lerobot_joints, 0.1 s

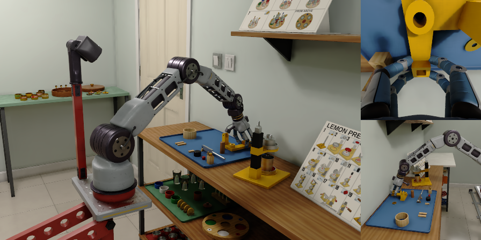R joints -13 50 74 -11 33 -69, 1076 146 857, 41 -1 -91, 1 100 -1, 29, tips 19 -22 146, 18 23 146, -18 23 146, -18 -22 146. Torso joints 346. Base. Camera -102 -1180 1449, 49 83 -26, 86 -50 1
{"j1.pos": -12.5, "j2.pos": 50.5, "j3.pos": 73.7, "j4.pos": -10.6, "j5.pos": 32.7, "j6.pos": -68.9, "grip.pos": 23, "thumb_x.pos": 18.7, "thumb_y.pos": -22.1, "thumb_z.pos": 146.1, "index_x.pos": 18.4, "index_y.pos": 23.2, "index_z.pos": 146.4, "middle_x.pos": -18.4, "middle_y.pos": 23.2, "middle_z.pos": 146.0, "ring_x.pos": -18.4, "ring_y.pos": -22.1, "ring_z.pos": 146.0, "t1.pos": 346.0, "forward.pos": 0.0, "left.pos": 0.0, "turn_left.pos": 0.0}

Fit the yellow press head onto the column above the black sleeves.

{"j1.pos": -12.8, "j2.pos": 47.5, "j3.pos": 73.4, "j4.pos": -12.9, "j5.pos": 36.8, "j6.pos": -66.4, "grip.pos": 11, "thumb_x.pos": 18.7, "thumb_y.pos": 5.7, "thumb_z.pos": 133.5, "index_x.pos": 18.4, "index_y.pos": -16.4, "index_z.pos": 125.7, "middle_x.pos": -18.4, "middle_y.pos": -15.4, "middle_z.pos": 126.4, "ring_x.pos": -18.4, "ring_y.pos": 15.5, "ring_z.pos": 125.7, "t1.pos": 346.1, "forward.pos": 0.0, "left.pos": -0.1, "turn_left.pos": 0.0}
